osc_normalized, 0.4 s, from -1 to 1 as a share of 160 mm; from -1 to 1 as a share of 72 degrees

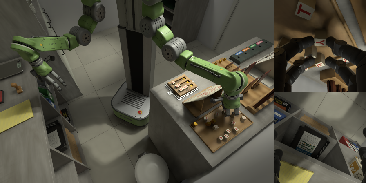R 503 -251 120, 0 0 -100, 0 100 0, 126, tips 18 -74 147, 18 74 147, -18 74 147, -18 -74 147. L 201 710 42, -14 34 -93, -93 -38 0, 16, tips 18 15 147, 18 -17 147, -18 -16 147, -18 16 147. Base. Camera 750 458 736, -52 -30 -80, -45 89 -4

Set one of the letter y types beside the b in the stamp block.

[0.000, 0.000, 0.000, 0.000, 0.000, 0.000, -1.00, 0.000, 0.000, 0.000, 0.000, 0.000, 0.000, 0.000, 0.000, 0.000, 0.000, 0.000, 0.000, -0.001, -0.001, 0.006, 0.000, 0.000, 0.000, 1.00, 0.000, -0.094, -0.046, 0.000, 0.129, -0.064, 0.000, 0.126, -0.063, 0.000, -0.132, -0.062, 0.000, 0.000, 0.000]
